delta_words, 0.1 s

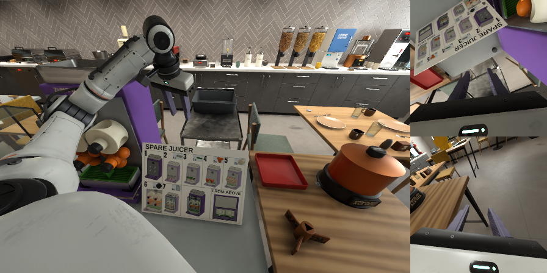R 500 552 -72, 82 53 21, -4 43 -90, 56. L -92 247 484, 5 94 34, -90 -10 42, 52. Base. Head 40 36. Camera 622, 0 59 81, 100 0 0

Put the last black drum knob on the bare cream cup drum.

R right 0 L left 12 down 5 tipnear 5 ccw 5 tipleft 5
